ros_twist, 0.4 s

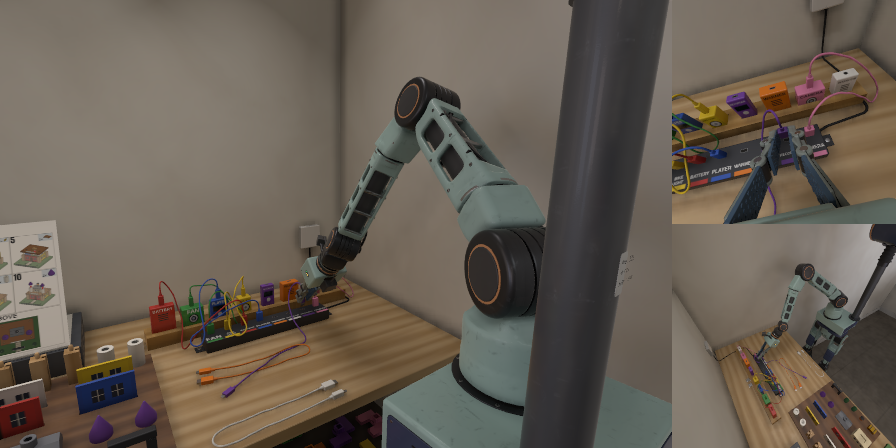R 686 -90 81, 71 -5 -71, -7 -100 1, 16. Camera -192 448 518, 78 -58 -22, -59 -80 0

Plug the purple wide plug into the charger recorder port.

twist: {linear: {x: -0.001, y: -0.003, z: -0.024}, angular: {x: 0.00, y: 0.00, z: 0.00}}
gripper: {position: 0.000}
